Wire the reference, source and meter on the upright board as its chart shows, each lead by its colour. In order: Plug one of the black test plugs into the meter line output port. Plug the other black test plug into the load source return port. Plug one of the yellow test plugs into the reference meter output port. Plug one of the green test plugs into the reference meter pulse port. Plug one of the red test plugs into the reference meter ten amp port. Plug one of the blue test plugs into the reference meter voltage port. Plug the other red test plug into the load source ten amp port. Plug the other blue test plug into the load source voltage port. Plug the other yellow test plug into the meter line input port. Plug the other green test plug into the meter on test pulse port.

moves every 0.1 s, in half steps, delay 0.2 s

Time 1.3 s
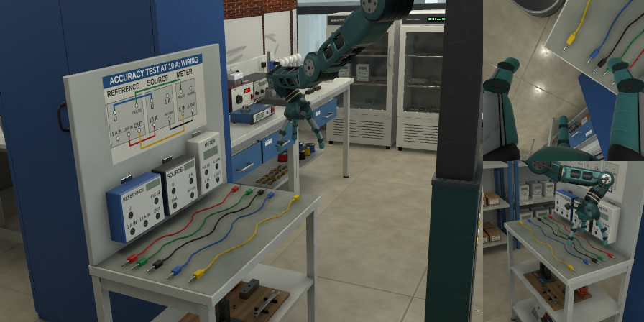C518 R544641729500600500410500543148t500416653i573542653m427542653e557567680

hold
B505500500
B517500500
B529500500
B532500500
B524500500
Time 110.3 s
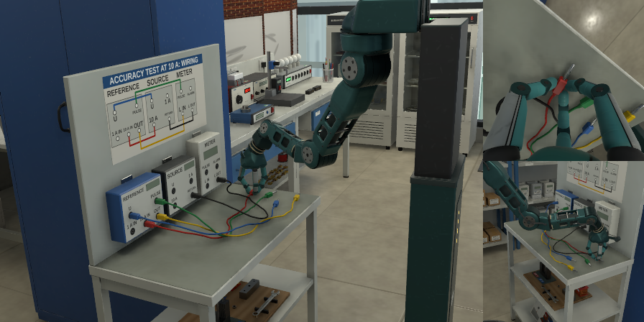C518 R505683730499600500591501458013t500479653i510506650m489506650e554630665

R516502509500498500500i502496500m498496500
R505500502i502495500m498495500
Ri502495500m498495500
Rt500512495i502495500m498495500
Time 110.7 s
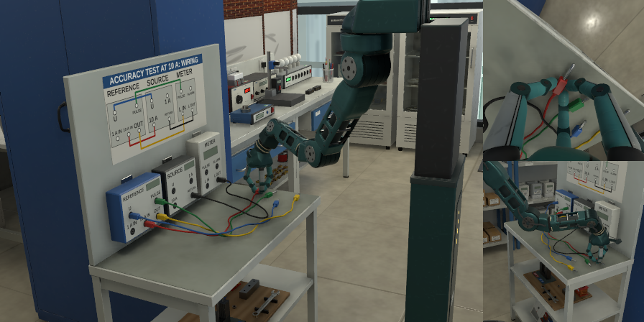C518 R509684732499600500592501460014t500479653i511506650m489506650e556630666

Ri502495500m498495500
Rt500511495i502495500m498496500
Ri502496500m498496500
R502500499i502496500m498496500
Rt500510496i502496500m498496500
Ri502496500m497497500
Ri502496500m497497500
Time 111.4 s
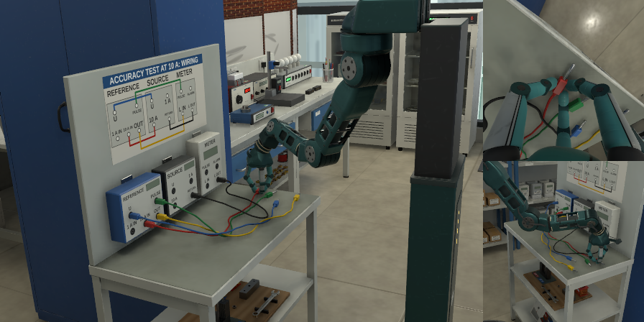C518 R509684732499600500592501460014t500479653i511506650m489506650e556630666

Ri503497500m497497500
Rt500505498i501498500m499498500
Rt500499500
Ri501500500m499500500
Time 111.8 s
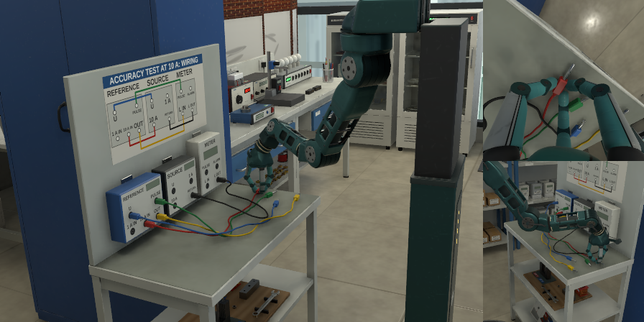C518 R509684732499600500592501460014t500479653i511506650m488507650e556630666

Rt500499500i502501500
Rt500499499m498501500
Rt500498499i503502500m497502500
Rt500496499i508505501m492504501
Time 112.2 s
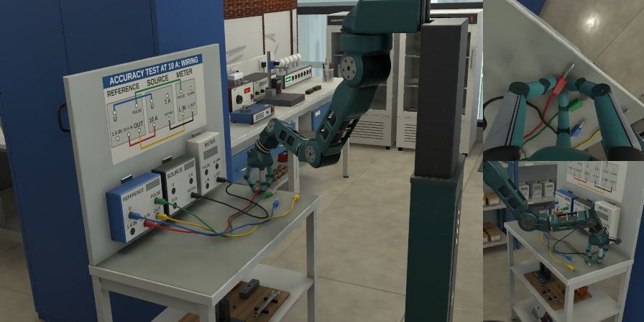C518 R509684732499600500592501460017t500477653i512507650m488507650e556630666

Rm493504502
Rt500499500i507504502m494504502
Rt500501500
R500498500m498501501
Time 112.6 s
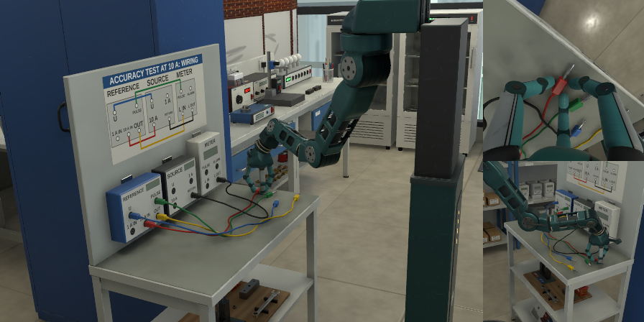C518 R509684732499600500592501460031t500473652i520511651m481511652e556630666

R500496500
R500488500
R499478498
R499474496505498496500
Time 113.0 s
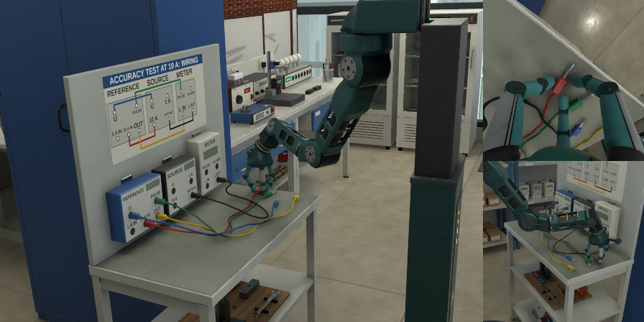C518 R509683732499600500592501460033t500475652i521512652m479512652e556630666

R499480492512492487500
R498484488520486478500
R497486484530480472500
R497488480537476468500
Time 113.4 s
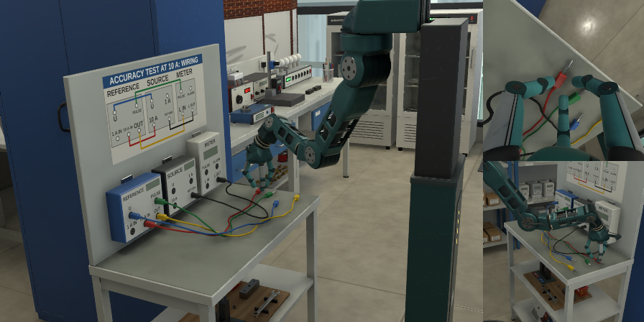C518 R509678731505600507593497464033t500475652i521512652m479512652e554632663

R500488477540474464500
R500486477540472464500
R500488477541472466500
R500492481540474469500
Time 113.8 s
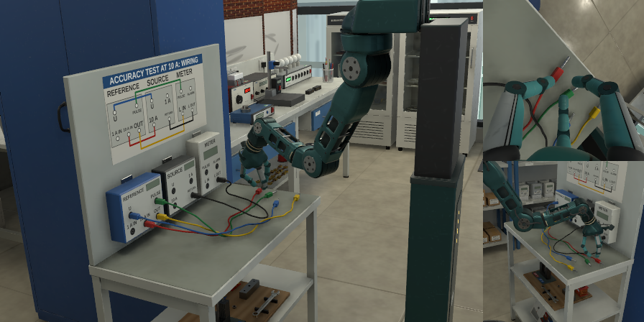C518 R509675728525589537596482479033t500475652i521512652m479512652e553637652

R499498485537478472500
R499502492531482479500
R501508496520486484500
R501508497511492490500
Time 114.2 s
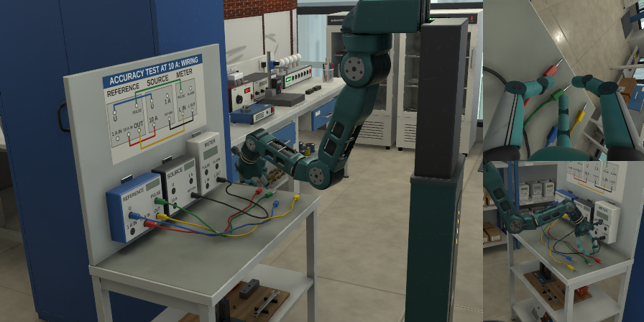C518 R509673725534567566593465489033t500475652i521512652m479512652e556641642

hold
hold
hold
R489508517500508500500i499499500m501499500
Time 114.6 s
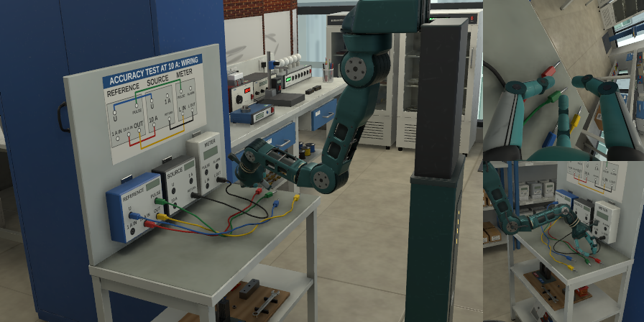C518 R510674724534560572591460491033t500475652i521512652m479512652e557641640

R480516535500516500500t500505498i493496497m507496497
R479520535500516500500t500501500i499499500m501499500
R483520525501514502500t500503499i495497498m505497498
R491520512t500508497i490494495m510494495
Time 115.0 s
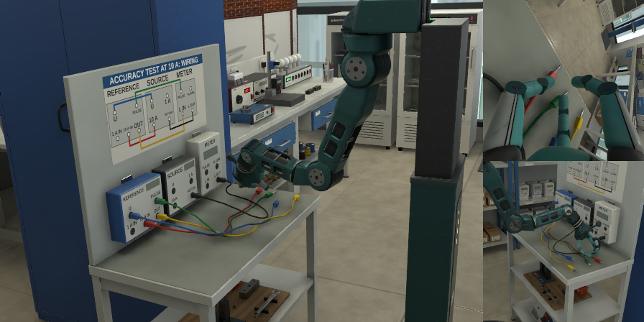C518 R507676729540560570590460484027t500477651i518511651m482510651e550638645

R499520503t500499500i500500501m500500501
R504518499t500498502i505503502m495503502
R505516496m491505504
Rm489506505
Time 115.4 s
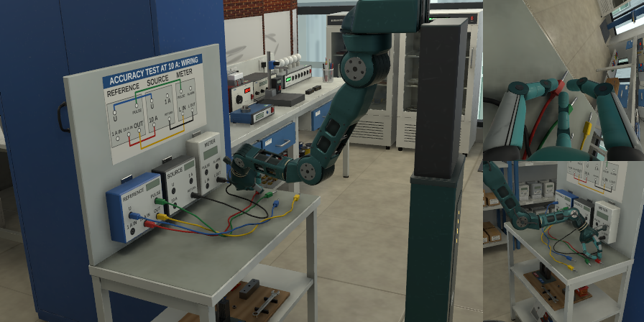C518 R506680731542560568589460479016t500480650i514508650m489507648e548637647

Rm486508506
Rm484509507
Rm482510508
R504512499m480511508
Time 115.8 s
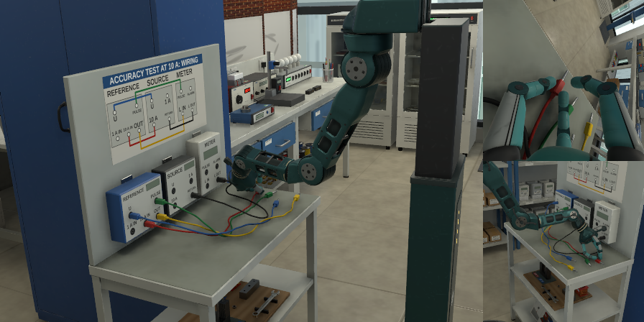C518 R506680731542559569590461479022t500477653i520512652m489506648e548637647

R505504496m479512509
R507494495m478513508
R514484493m484509505
R522472490m503498499
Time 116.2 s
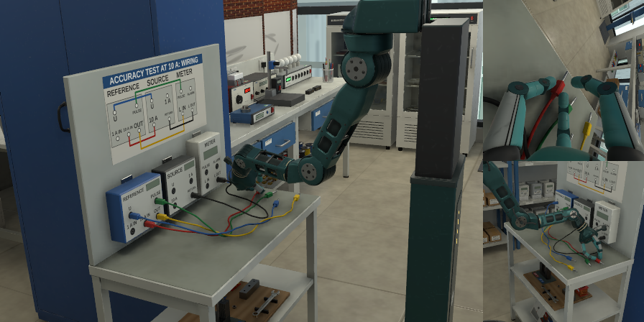C518 R507680731542560568589460479033t500477653i520512652m476514655e549637646

R528472484m511494496
R526474484m512493496
R516484492
R504496499
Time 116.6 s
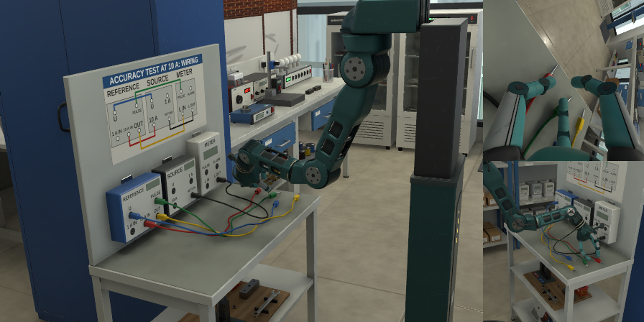C518 R511674728542560568590461480034t500477653i520512652m475514654e554640643

hold
hold
R485508505500492500500
R472516512500482500500
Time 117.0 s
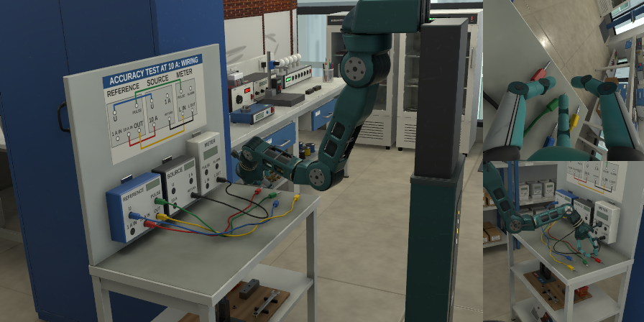C518 R512673728542560568590460480030t500477653i520512652m480512653e554640643

R469520515500480500500
R475522513500482500500
R486522507500488500500
R494520502
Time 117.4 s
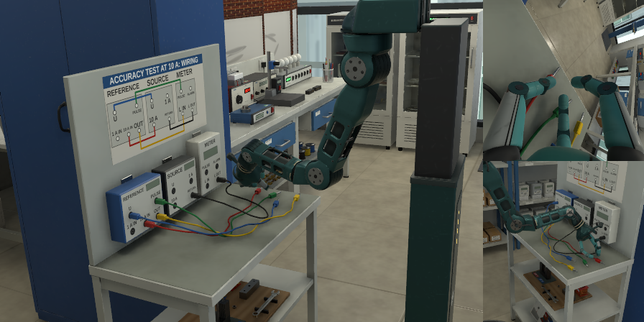C518 R507677730534560572591460490030t500477653i520512652m480512653e553639644

R498520501
R500518500
R500512500
hold
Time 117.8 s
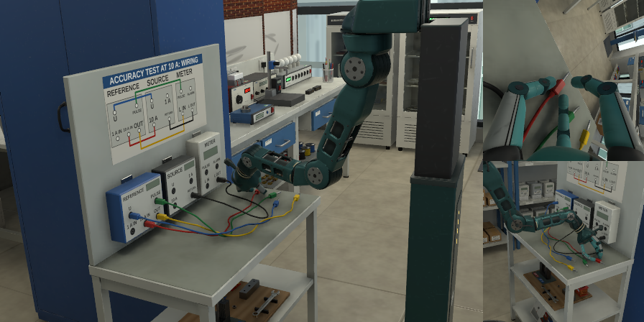C518 R505681731532560573591460493030t500477653i520512652m480512653e553639644

hold
R502504499t500503500i498499500m503498500
Rt500508500i493496500m507496500
R502506499t500510500i490494500m510494500
R500506500t500504499i495497498m506497498
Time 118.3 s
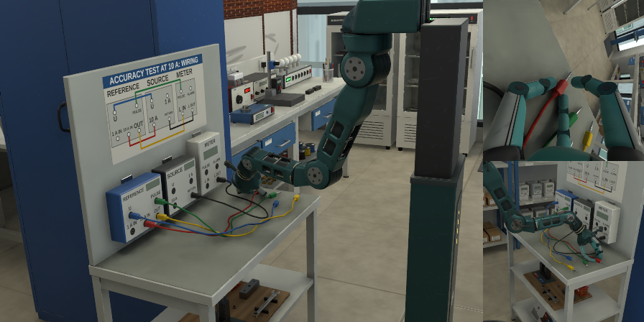C518 R505682731531560574592460493027t500479652i520511652m481511652e553639644

Rt500510494i487493492m514492491
Rt500516490i482490487m521488485
Rt500520488i479488485m525485482
Rt500514493i493496496m518490489
